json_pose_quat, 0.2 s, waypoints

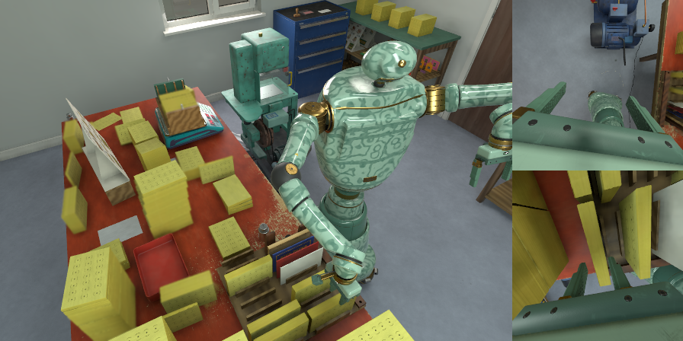R 563 -309 184, 0 0 -100, -97 -25 0, 38. L 407 246 413, 24 0 -97, 1 -100 0, 110. Base. Camera 964 -617 1156, -72 12 -68, 21 98 -4
{"right": {"position": [0.563, -0.309, 0.184], "rotation": [0.000, 0.790, -0.613, 0.003], "gripper": 0.038}, "left": {"position": [0.407, 0.246, 0.413], "rotation": [0.000, 0.992, 0.007, 0.123], "gripper": 0.110}, "base": [0.000, 0.000, 0.000]}

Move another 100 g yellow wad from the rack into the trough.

{"right": {"position": [0.561, -0.308, 0.144], "rotation": [0.001, 0.790, -0.613, 0.003]}, "left": {"position": [0.407, 0.246, 0.412]}}
